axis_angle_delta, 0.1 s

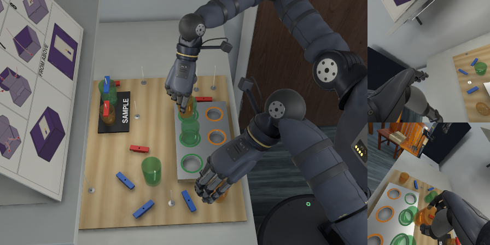R 429 -408 191, 1 -1 -100, 69 73 0, 26, tips 14 17 124, 15 73 125, 6 44 64, -10 41 57, -22 41 52. L 505 -84 344, 0 0 -100, -100 0 0, 96, tips 15 12 123, 21 -106 124, 4 -106 125, -13 -107 122, -28 -104 102. Camera 771 259 1140, -26 -52 -81, -89 45 0

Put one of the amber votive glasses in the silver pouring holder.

right position: -4.3 3.1 0.1; rotation: 0.15 0.05 0.99 4.6; gripper: 1.2; thumb: 0.1 1.2 -0.2; index: 0.1 -1.1 -0.2; middle: 0.0 0.1 -0.2; ring: 0.0 0.0 0.0; little: 0.0 0.0 -0.1
left position: 0.0 0.0 0.0; rotation: -0.42 -0.78 0.46 0.1
